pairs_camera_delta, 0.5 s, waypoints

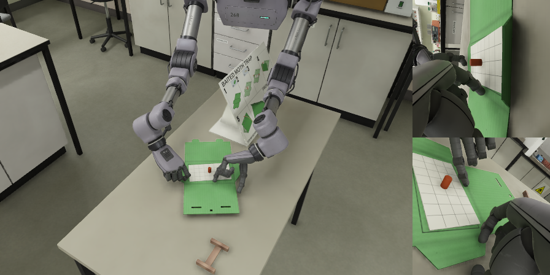R -106 146 1220, 5 78 63, 73 40 -55, 17, tips 15 24 108, 23 68 109, 5 43 75, -11 40 66, -27 37 59. L 71 160 1173, -35 94 1, 88 33 -34, 55, tips 15 1 125, 25 -95 125, 5 -44 74, -11 -40 66, -27 -37 60. Base. Camera 921, 1 -75 -67

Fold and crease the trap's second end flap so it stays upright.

R: position x=+17 y=+3 z=-2 rotation rx=+0.4 ry=-0.1 rz=+0.1 grip=+1 thumb thumb_x=+0 thumb_y=+0 thumb_z=+0 index index_x=+0 index_y=+1 index_z=+0 middle middle_x=+0 middle_y=+0 middle_z=+0 ring ring_x=+0 ring_y=+0 ring_z=+0 little little_x=+0 little_y=+0 little_z=+0 | L: position x=+1 y=+5 z=+6 rotation rx=-0.1 ry=+0.1 rz=-0.7 grip=-1 thumb thumb_x=+0 thumb_y=+0 thumb_z=+0 index index_x=+0 index_y=+2 index_z=+1 middle middle_x=+0 middle_y=+0 middle_z=+0 ring ring_x=+0 ring_y=+0 ring_z=+0 little little_x=+0 little_y=+0 little_z=+0 | base forward=+0 left=+0 turn_left=+0.0
